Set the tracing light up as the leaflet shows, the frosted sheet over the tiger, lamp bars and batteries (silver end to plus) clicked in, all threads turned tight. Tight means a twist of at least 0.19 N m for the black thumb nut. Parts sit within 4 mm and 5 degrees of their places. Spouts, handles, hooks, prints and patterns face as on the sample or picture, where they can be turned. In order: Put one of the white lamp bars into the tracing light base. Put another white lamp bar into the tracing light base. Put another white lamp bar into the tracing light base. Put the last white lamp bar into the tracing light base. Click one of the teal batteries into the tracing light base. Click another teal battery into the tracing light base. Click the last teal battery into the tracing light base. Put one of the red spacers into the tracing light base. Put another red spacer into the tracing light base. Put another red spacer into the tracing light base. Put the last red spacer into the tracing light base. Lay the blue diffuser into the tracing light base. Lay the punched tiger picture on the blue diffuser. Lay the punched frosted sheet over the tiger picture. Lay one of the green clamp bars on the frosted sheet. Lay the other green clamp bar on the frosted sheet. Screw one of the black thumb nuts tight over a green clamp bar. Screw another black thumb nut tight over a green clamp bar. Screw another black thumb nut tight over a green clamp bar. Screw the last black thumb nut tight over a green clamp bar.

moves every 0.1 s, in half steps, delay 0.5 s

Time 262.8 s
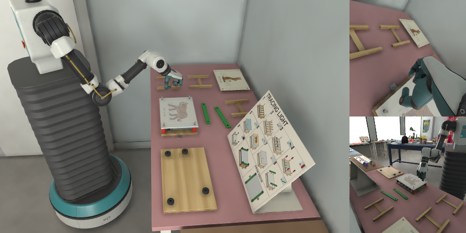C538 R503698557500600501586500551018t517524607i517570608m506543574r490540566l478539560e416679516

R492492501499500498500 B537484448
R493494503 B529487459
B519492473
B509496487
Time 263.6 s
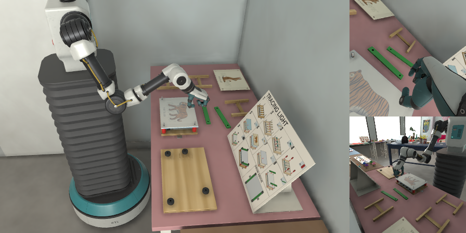C538 R532700516500600500597500525018t517524607i517570608m506543574r490540566l478539560e434680502

hold
hold
hold
hold
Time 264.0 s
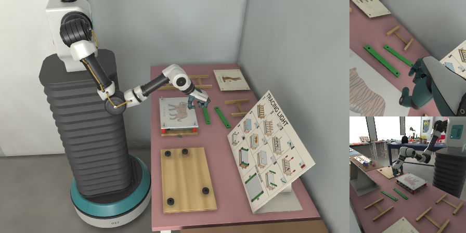C538 R531699516500600500597500524018t517524607i517570608m506543574r490540566l478539560e434680502

hold
R517510510
R541526520
R564542530
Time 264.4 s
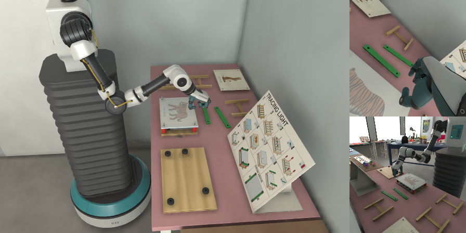C538 R532699515500600500597500524018t517524607i517570608m506543574r490540566l478539560e435679502

R577548533
R584554537
R587554538
R580550536
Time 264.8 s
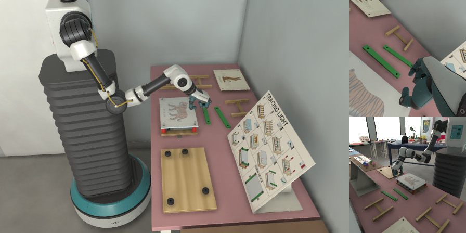C538 R535702517500600500597500524018t517524607i517570608m506543574r490540566l478539560e437679505

R569544532
R556536525
R541526520
R522512511
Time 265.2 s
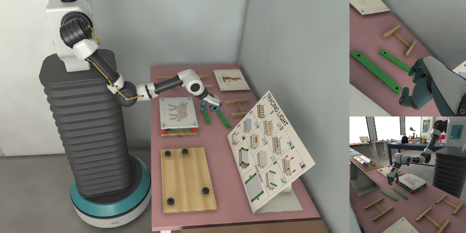C538 R551713523499600500597501524018t517524607i517570608m506543574r490540566l478539560e449672514

hold
hold
hold
hold
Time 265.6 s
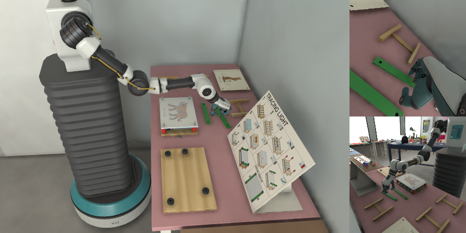C538 R563721528499600500597501524018t517524607i517570608m506543574r490540566l478539560e461662520

hold
R504496509500498500500
R506496515
R505502513500498500500
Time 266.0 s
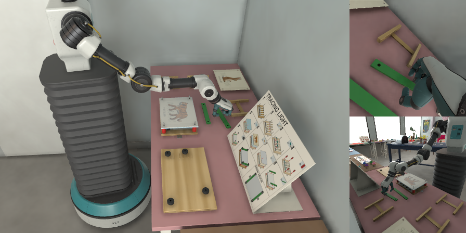C538 R564721529500600500597500524018t517524607i517570608m506543574r490540566l478539560e463661521

R499512507
R499516503
R496518502
R498514501
R496508502
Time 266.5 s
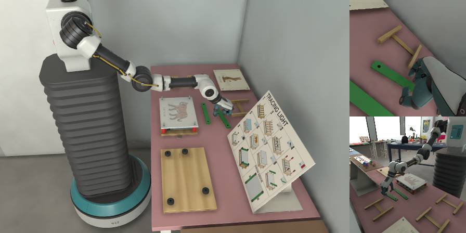C538 R566721530500600500597500525018t517524607i517570608m506543574r490540566l478539560e464659522

hold
R496498502
hold
hold
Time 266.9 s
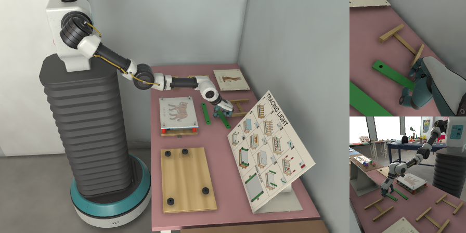C538 R566725531500600500597500525018t517524607i517570608m506543574r490540566l478539560e466657522

hold
hold
hold
hold
R496494502
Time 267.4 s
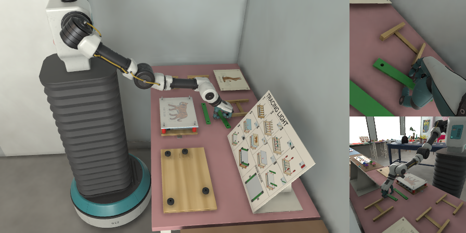C538 R566727531500600500597500525018t517524607i517570608m506543574r490540566l478539560e466657522

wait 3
Rt501505500i501495500
hold
Ri500495500
Ri500495500
Rt500501500i500495500
Rt500502500i501495500
Rt499499499i500499499
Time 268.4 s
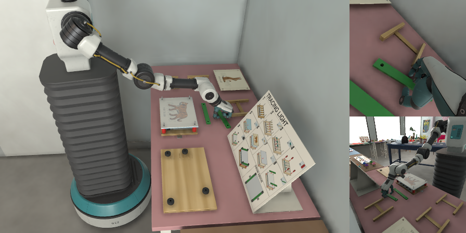C538 R566726531500600500597500525014t517526607i518568608m506543574r490540566l478539560e466657522

Rt500502498i501498498m500500497r500500498l501500498
Rr500500497
Rt501504499i501496499m500500497l501500497
Ri500496499m500500497r500500497
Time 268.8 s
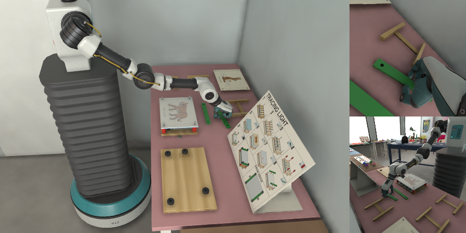C538 R566726531500600500597500525009t518529607i518563608m506543574r490540566l478539560e466657522

Rm500500497r500500497l500500497
Rm500500497r500500497
R496494502i501495498m500500497r500500497l500500498
R498484501m500500497l500501498
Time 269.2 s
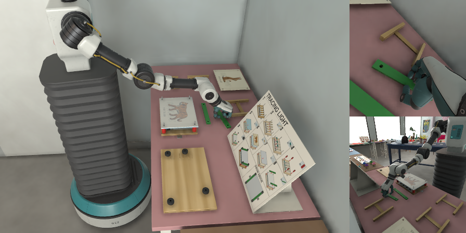C538 R566726531500600500597500525009t518529606i518563607m506543572r490540564l479539558e466657522

R496468502
R494448502499498498500m500501498r500501499
R486436503500494500500
R472428510500482500500r500501499l500501499
